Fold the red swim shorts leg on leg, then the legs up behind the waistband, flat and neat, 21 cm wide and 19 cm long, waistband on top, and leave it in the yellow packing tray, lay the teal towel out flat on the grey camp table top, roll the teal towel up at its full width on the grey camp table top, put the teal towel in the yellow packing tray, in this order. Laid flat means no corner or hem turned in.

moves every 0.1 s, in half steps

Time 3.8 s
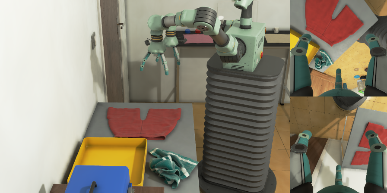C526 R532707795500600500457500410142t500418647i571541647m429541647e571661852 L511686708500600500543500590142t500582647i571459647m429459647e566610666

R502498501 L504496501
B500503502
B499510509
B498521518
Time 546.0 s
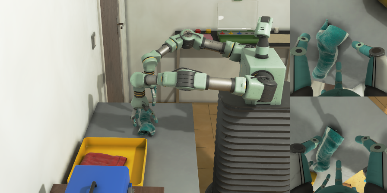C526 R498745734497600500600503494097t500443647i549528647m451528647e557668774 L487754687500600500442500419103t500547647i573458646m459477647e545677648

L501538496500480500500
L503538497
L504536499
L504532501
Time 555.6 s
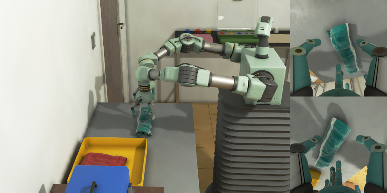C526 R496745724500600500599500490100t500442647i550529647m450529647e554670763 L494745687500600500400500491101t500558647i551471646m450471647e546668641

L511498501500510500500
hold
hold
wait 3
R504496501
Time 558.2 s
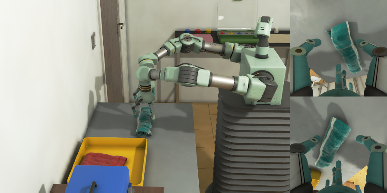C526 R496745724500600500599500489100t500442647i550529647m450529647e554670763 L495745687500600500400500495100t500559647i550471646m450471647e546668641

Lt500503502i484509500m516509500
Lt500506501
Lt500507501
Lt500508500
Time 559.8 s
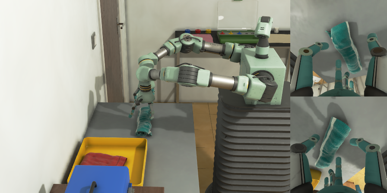C526 R496745724500600500599500489080t500437649i535520647m465520647e554670763 L495745687500600500400500495091t500586645i533481647m468481647e546668641

Rt500493500
Rt500492500i499499500m501499500
Rt500492499
Rt500492499
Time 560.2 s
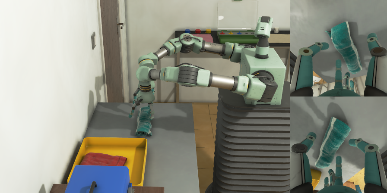C526 R496745724500600500599500489083t500427649i533519647m467519647e554670763 L495745687500600500400500495091t500586645i533481647m468481647e546668641

Rt500491498
Rt500492498
Rt500493498
hold
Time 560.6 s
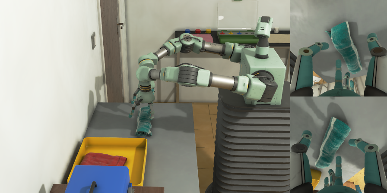C526 R496745724500600500599500489089t500417647i533519647m467519647e554670763 L495745687500600500400500495091t500586645i533481647m468481647e546668641

R504498501t500497499
R506502500 L506502500
R510508499 L508508500
R514518498 L512518499501502502500
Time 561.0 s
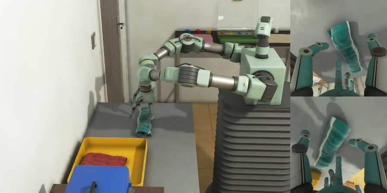C526 R496746724500600500599500489091t500414646i533519647m467519647e554671763 L496746687500600500400500496091t500586645i533481647m468481647e546668640

R518526497 L516524498501504502500
R518532497 L516532498
R516536498 L515536500500504500500
R512538499 L510540499
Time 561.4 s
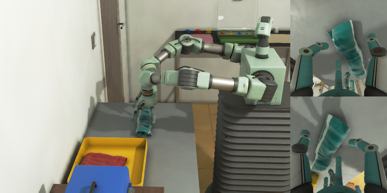C526 R499752724500600500599500489091t500414646i533519647m467519647e554673765 L498752687500600500400500498091t500586645i533481647m468481647e546671638

R508542500 L508542500
R504542501 L504542499
R502542501 L504540501
R504540501 L502538501
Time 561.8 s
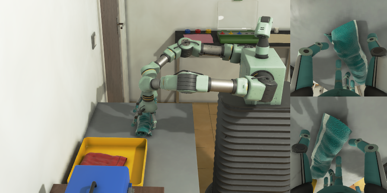C526 R499760724500600500599500489091t500414646i533519647m467519647e553678765 L498760687500600500400500498091t500586645i533481647m468481647e545676639

R504536501 L502534501
R504528501 L502528499
R502520501 L504520499
hold
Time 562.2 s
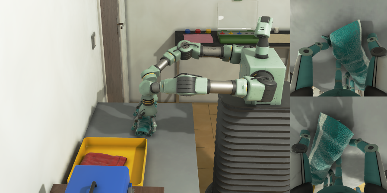C526 R499765724500600500599500489091t500414646i533519647m467519647e553681764 L498765687500600500400500498091t500586645i533481647m468481647e545679639

hold
R504498499 L502498501
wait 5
L502496499
hold
hold
hold
Rt500507501 L502498501
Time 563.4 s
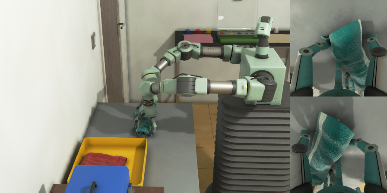C526 R499765723500600500599500489091t500414646i533519647m467519647e553682764 L498765687500600500400500498091t500586645i533481647m468481647e544680639

Rt500516505
Rt500525507
Rt500526505
Rt500519502
